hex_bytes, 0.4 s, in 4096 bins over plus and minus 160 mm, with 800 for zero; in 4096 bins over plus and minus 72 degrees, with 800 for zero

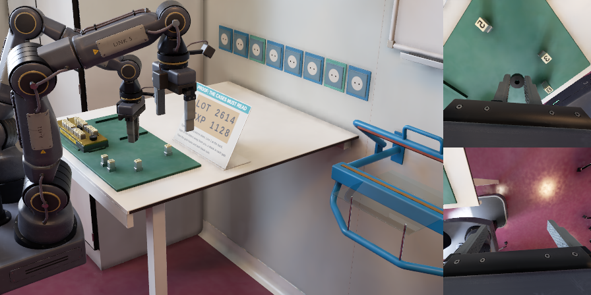R -100 481 1239, 0 100 0, 60 0 -80, 110. L -266 723 1691, 0 100 0, -24 0 -97, 25. Base. Camera 818, 1 41 91, 100 -1 0

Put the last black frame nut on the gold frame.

7FF7FB7FE8008008000005196207C28058063A7DC5800800800
